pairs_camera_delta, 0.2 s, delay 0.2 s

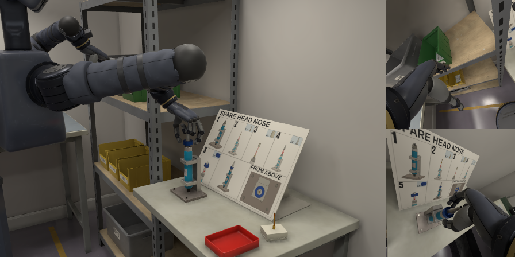R -18 39 1195, 1 97 25, 98 4 -19, 41, tips 15 19 124, 24 75 125, 6 75 125, -10 40 66, -22 39 59. L -361 -195 1367, 1 97 24, -71 18 -68, 96, tips 15 12 123, 21 -106 124, 4 -106 125, -13 -107 122, -28 -104 102. Base. Camera 532, -1 -97 -25

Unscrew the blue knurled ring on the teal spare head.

R: position x=-1 y=+1 z=-1 rotation rx=-0.5 ry=+3.0 rz=+1.0 grip=-2 thumb thumb_x=+0 thumb_y=+2 thumb_z=+0 index index_x=+0 index_y=-2 index_z=+0 middle middle_x=+0 middle_y=-2 middle_z=+0 ring ring_x=+0 ring_y=+0 ring_z=-1 little little_x=+0 little_y=+0 little_z=-1 | L: position x=+0 y=+0 z=-1 | base forward=+0 left=+0 turn_left=+0.0
